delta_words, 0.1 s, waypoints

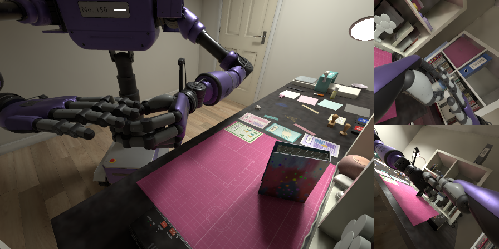R -233 331 378, 63 76 -13, 75 -64 -14, 52, tips 97 182 130, 53 251 169, 5 269 178, -31 254 170, -70 215 149. L -167 241 371, -90 0 -44, -44 1 90, 37, tips 26 -50 217, 41 -113 219, 11 -114 219, -18 -75 98, -39 -73 89. Camera 487, 1 54 84, 100 -2 0

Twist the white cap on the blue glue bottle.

R left 1 down 2 tipaway 0 close 1t500500500i490497503m504498502r500500500l500500500 L up 2 away 1 tipaway 0 close 14t501495499i500503499m500503499r501499500l499500500
